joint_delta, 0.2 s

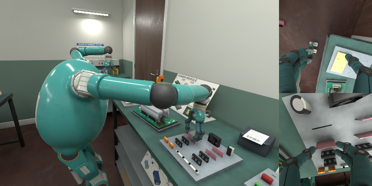R joints 80 75 -70 77 -83 89 -60, 499 -418 56, -15 1 -99, -18 -98 2, 50, tips 0 -34 146, 12 35 147, -12 31 147. L joints 109 123 -81 132 -66 94 42, 267 403 219, -1 0 -100, 99 15 -1, 105, tips 0 62 145, 12 -61 147, -12 -61 147. Torso joints 464. Base. Camera -19 -864 482, 41 86 -31, 91 -42 2

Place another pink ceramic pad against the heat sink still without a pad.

R523512509508509531505497t500502500i500496500m500501500 L500500500500500500500501t500500500i500500500m500500500
